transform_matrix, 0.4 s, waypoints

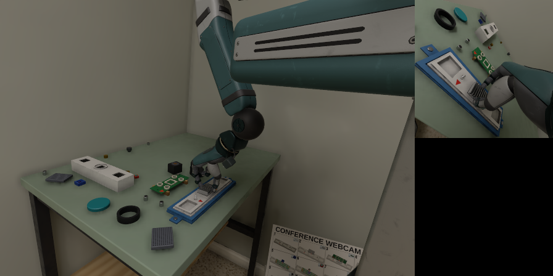R 347 62 835, 6 -18 -98, 90 43 -2, 18, tips 15 24 124, 15 68 126, 7 45 63. Base. Camera -107 387 1133, 79 -55 -26, -55 -83 8
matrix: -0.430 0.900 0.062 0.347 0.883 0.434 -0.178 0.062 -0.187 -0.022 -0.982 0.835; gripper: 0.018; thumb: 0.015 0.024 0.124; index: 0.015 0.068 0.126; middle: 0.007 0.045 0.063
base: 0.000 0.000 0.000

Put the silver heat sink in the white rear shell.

matrix: -0.431 0.900 0.057 0.347 0.883 0.434 -0.179 0.063 -0.186 -0.027 -0.982 0.832; gripper: 0.003; thumb: 0.015 0.034 0.122; index: 0.016 0.058 0.123
